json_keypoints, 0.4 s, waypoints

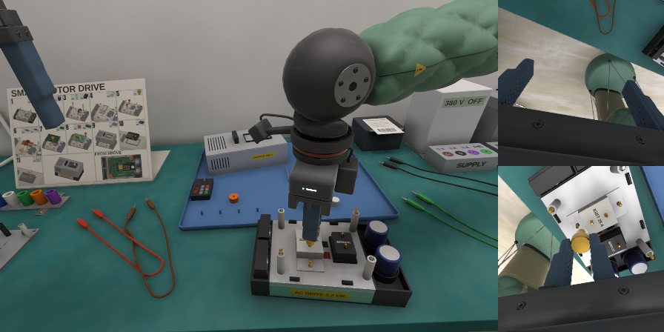R 521 114 982, 0 0 -100, 85 -53 0, 21. L 532 446 1183, 0 0 -100, 0 -100 0, 110. Camera 278 228 1251, 84 -10 -53, -16 -98 -7
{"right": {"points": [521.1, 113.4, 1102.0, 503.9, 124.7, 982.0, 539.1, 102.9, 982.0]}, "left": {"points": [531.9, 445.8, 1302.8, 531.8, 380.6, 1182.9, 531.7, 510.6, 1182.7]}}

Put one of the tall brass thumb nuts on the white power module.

{"right": {"points": [514.3, 113.7, 1077.6, 505.1, 118.2, 957.6, 523.5, 109.8, 957.6]}, "left": {"points": [531.8, 445.4, 1302.7, 531.8, 380.4, 1182.7, 531.7, 510.4, 1182.6]}}
